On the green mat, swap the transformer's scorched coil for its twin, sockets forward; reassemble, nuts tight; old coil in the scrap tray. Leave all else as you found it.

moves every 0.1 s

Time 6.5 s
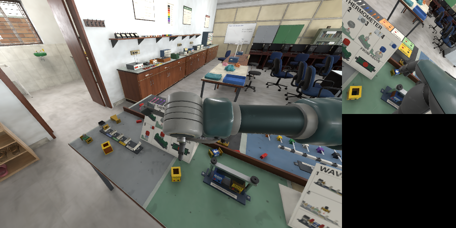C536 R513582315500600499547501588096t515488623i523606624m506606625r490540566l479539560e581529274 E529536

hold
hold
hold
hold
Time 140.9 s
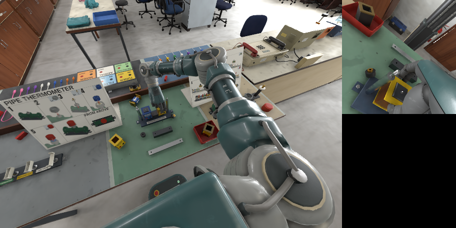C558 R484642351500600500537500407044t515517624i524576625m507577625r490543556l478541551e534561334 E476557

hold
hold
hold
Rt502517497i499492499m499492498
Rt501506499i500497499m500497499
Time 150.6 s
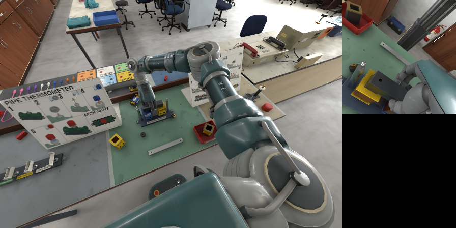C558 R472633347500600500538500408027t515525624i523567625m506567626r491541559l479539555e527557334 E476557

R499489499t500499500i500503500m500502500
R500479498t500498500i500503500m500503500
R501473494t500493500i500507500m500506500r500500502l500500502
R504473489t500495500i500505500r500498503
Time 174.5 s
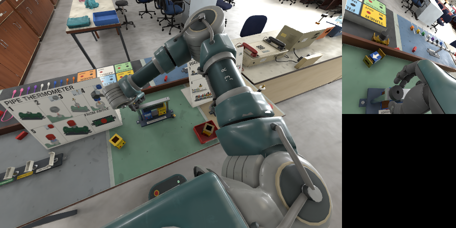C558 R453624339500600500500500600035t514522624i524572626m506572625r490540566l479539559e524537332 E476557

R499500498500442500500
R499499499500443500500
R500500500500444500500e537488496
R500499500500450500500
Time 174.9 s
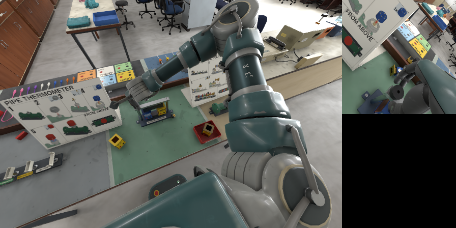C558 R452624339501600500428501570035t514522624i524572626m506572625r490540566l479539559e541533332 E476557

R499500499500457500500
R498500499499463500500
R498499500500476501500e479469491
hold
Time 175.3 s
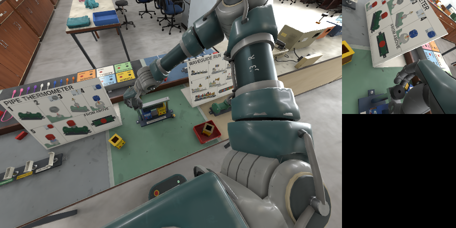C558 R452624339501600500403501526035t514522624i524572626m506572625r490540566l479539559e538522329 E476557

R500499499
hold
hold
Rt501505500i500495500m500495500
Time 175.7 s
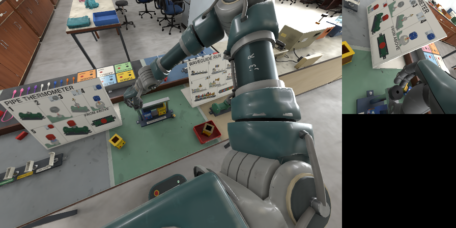C558 R452624339500600500403500525035t514522624i524572626m506572625r490540566l479539559e538521329 E476557

hold
Rt500505500i500494500m500495500
Rt500499500i500494500m500495500
Rt500499500i500494500m500495500
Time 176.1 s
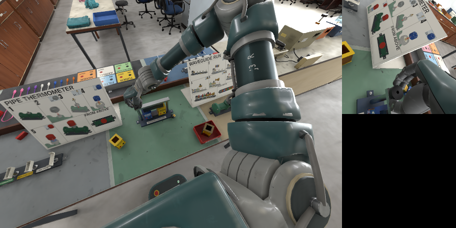C558 R452624339500600500403500525025t515525625i524566626m506566625r490540566l479539559e538521329 E476557

Ri500499500m500495500
Rt500505499i500497499m500499499
Rt501512497i499495498m500497498r500500498l500500498
Rt501514497i499493498m500496498r500500497l501500497
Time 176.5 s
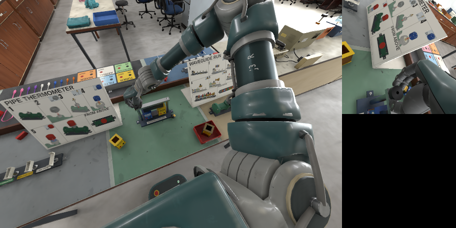C558 R453624339500600500403500525023t515526624i524564626m506564625r490540566l479539559e538521329 E476557

hold
R500501497500506500500m499494498r500500497l501501497
R500501497500520499500r500500497
R500500498500533500500t502512497i499493498l500500498
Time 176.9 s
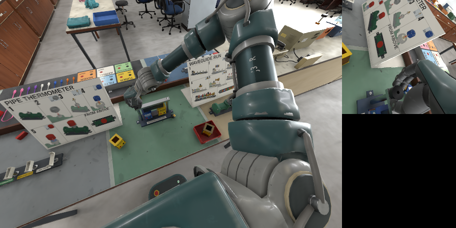C558 R453624339500600500406501535022t513527624i524564625m506564625r490540562l479540555e542526330 E476557

R500500499500542500500t504514496i498491497m500493497r500500497l500500498
R500500499500550501500t504516496i498490497m500492497l500500498e484521506
R499500498501557500500r500501497l500501498
R499500498501560500500l500501498
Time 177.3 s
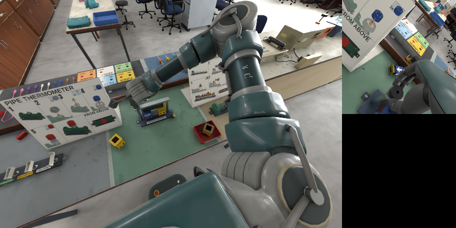C558 R452624339500600499448500585021t515527624i524564625m506563625r490541559l479540553e538536333 E476557

R499500498500560500500t502516496r500501498
R500500498500560500500e452512497
R500500498500560500500
R499500498500560499500r499501499l500501499
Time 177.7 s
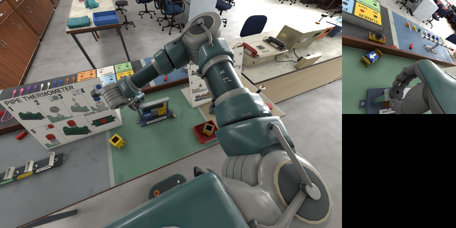C558 R453624340499600500528500596021t514527624i524563625m506563625r490541557l478541551e520541332 E476557

R499500498500560499500
R500500498499560500500
R500500498499559500500e471510491
R500500498500559500500e475506491
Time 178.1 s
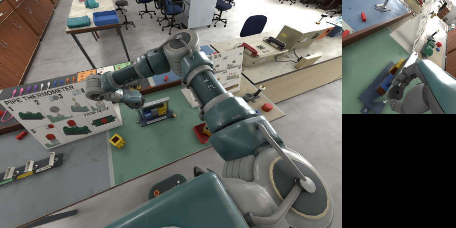C558 R453624339500600499589501545021t514527624i524563625m506563625r490542556l478542551e507548329 E476557

R500500498500559500500e478503492
R500500498500560500500
R500500499500560500500
R500500499500560500500
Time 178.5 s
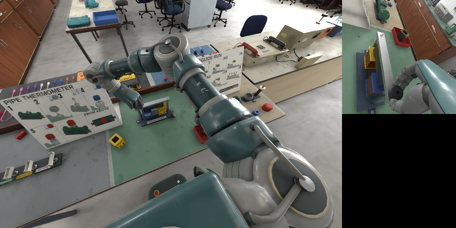C558 R453623339500600500593500464021t515527624i524563625m506563625r490542556l478542551e503551328 E476557

R500500499500559500500
R501500499500559500500
R501500499501559500500
R501500499501560501500
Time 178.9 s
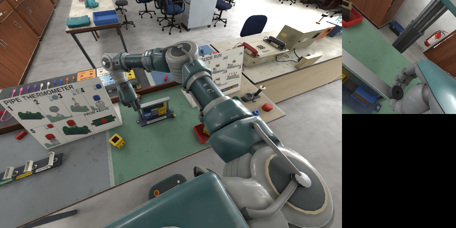C558 R453623339501600500537500407021t514527624i524563625m506563625r490542556l478542551e512555331 E476557

R501500499501560501500
R501500499500560501500
R501500499500559500500
R501500499501559500500
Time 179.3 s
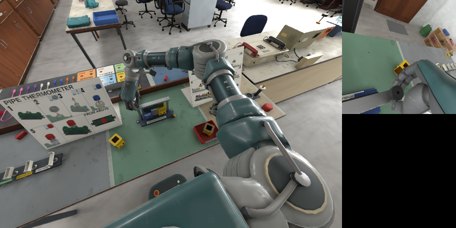C558 R452623339501600500457500410021t513527624i524563625m506563625r490542556l478542551e533555335 E476557

R501500499501558501500
R501500499501553501500
R501500499501548501500
R500500498501533501500
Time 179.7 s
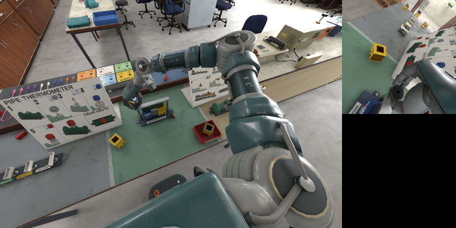C558 R452623339501600499407500463021t514528624i524564626m506564625r490542556l478542551e549548334 E476557

R501500498501516501500
hold
hold
R501499498501497499500t504514496i499491497m500493497r500501500
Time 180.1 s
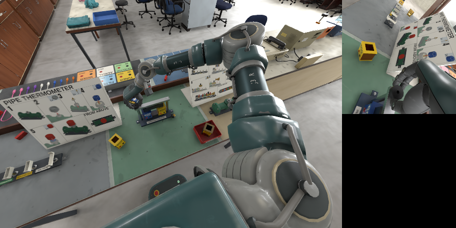C558 R452623339500600499403499477021t514528624i524564626m506564625r490542556l478542551e550545333 E476557

R501499498501494499500t502506499i499496499m500497499
R501500498501489500500t500499500i499500500m500501500r500499500
R501499498501481500500i500501500r500499500
R501500498501465500500t499498500i500501500m500502500
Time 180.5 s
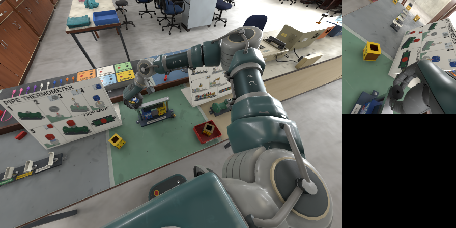C558 R453623339500600500407500464024t514527624i524567626m506566625r490542556l478542551e550548334 E476557

R500500498501451499500t499497500i500501500m500501500
R499501497500443500500t500496500i500502499m500503499
R499500497500441500500t500496500i500505499m500505499r500500503l500498504
R500500497500441499500t501497500m501506500r500499504l500499503
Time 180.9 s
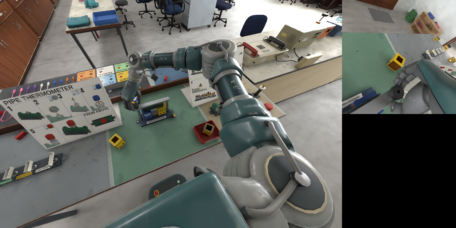C558 R452623339499600500454500411032t514523624i524570625m506569625r490542557l478541551e534556334 E476557

R500499498500442499500i500502500m501503500r500499508l501498506
R500499498500442499500l501499502e444499490
R500499498501442499500m500499500l500500502
R500498499501441499500r500500502l500500502
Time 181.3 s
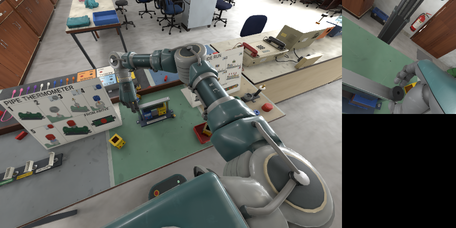C558 R453624339499600499532500405036t515522624i524572625m507572625r490540564l478540556e514557331 E476557

R500499499501441499500
R500499499501442499500r500500501
R500500499502442500500l500500502
R500499499501442500500
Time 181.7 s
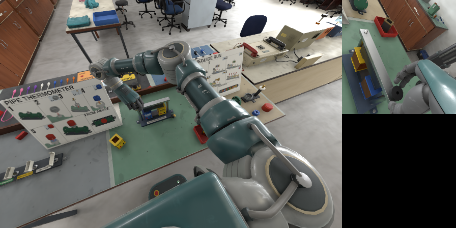C558 R453624339500600500590500457035t515521624i524572625m507572625r490540566l478540558e504554328 E476557

R499499499501442500500e496479498
R499499499501442499500
R499499499501442499500l501499500
R500499499500443500500
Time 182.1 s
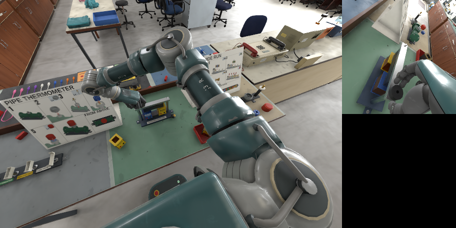C558 R453624339500600500593500536035t515521624i524572625m507572625r490540566l478539559e505545328 E476557

R500499499500443500500
R500500499500443500500
R499499499500442500500
R499499499500442500500
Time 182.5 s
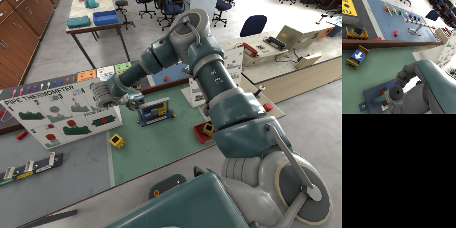C558 R453624339500600500539500592035t515521624i524572625m507572625r490540566l479539559e515537331 E476557

R500499499501443500500
R500500498501443500500e543487503
R500499499500443500500
R499499499500442500500e552503502
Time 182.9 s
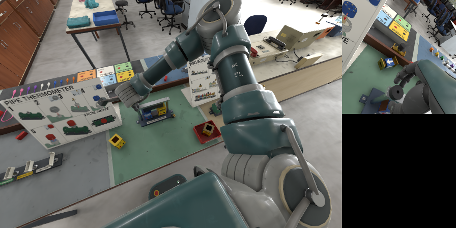C558 R453624339501600500461500592035t515521624i524572625m507572625r490540566l479539559e532532332 E476557

R500499500500444500500
R500501500500451500500
R499500500500458500500
R498500498500463500500e486468491
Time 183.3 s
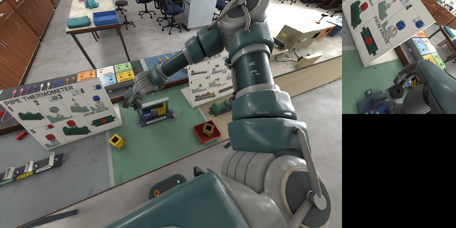C558 R453624339501600500411501545035t515521624i524572625m507572625r490540566l479539559e543529331 E476557

R498498499500476501500
R498497501500490501500
hold
hold
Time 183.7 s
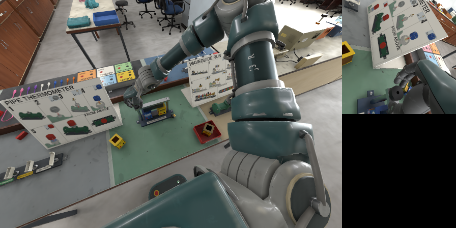C558 R453624339500600500403500525035t515521624i524572625m507572625r490540566l479539559e538521329 E476557

hold
hold
hold
R498501497
hold
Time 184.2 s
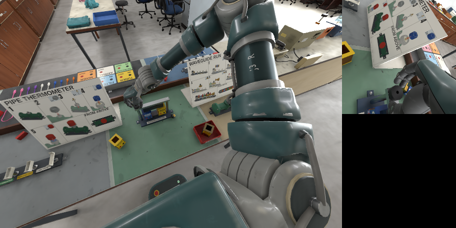C558 R452624339500600500403500525035t515521624i524572625m507572625r490540566l479539559e538521329 E476557

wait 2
Rt500501500i500498500m500499500
Rt500505500i500495500m500496500
Rm500496500
Rt500504500i500495500m500496500
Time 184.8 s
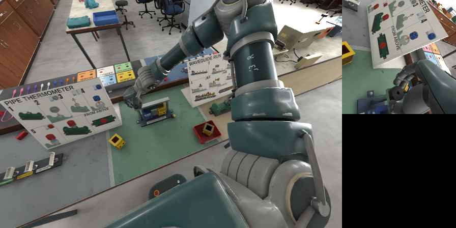C558 R452624339500600500403500525029t515524624i524568625m506569625r490540566l479539559e538522329 E476557

Rt500499500i500495500m500496500
Ri500495500m500496500
Ri500495500m500496500
Ri500499500m500495500
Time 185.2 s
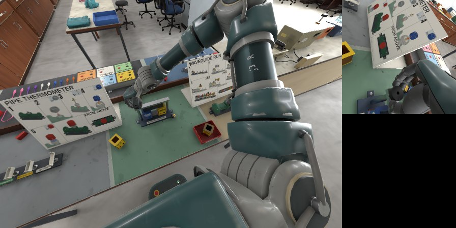C558 R452624339500600500403500525026t515523624i524563626m506564625r490540566l479539559e538522329 E476557

Rt500501500i500499500m499500500
Rt501508499i499496499m500498499
Rt501514497i499493498m500496498r500500497l500501498
Rt501518496i498490497m500492497l501500497
Rt501512497i499493497m500494497r500500497l501500497
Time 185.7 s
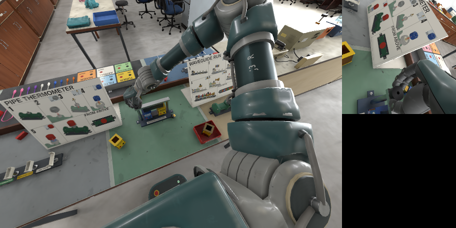C558 R452624339500600500403500525022t515526624i524562626m506563625r490540563l479539557e538522329 E476557

R500501497500511500500t501510498i499493498m500495498r500500497l501500498
R500501497500525500500r500500497l500500498
R501500499501535501500t501512497m499495498r500500497l500500498
R500500499501543500500t503513497i499493498m499492497r500500497l500500498e496526507
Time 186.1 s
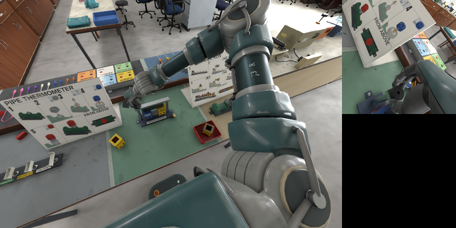C558 R452624339500600500417500556022t514526624i524562626m506564625r490540560l479539554e544532332 E476557

R500500499500552500500t503514496i498491497m499491497l500501498
R499500499500558500500t502514496r500501497l500501498
R500500498500560500500e452510501
R500500498500560500500t502515496l500501499
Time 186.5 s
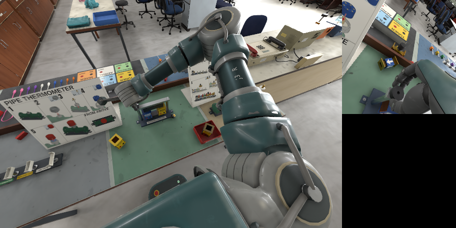C558 R452624339500600499482500598021t515527624i524562625m506564625r490541557l479540552e532538333 E476557

R500500497500560500500
R501500497500560499500r499501499l500501499
R501500497500560499500
R500500497500560499500
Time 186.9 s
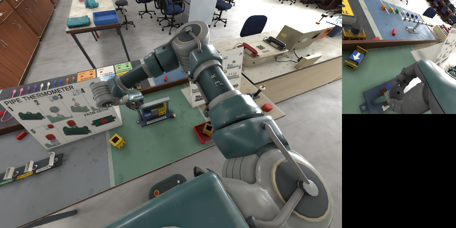C558 R453624339500600501560500580021t515527624i524562625m506564625r490542556l478541551e515544331 E476557

R500500496499560500500r500502499e470518492
R500500496499560500500e473511491
R500500496499560500500e475502490
R499500496500560500500e481506493
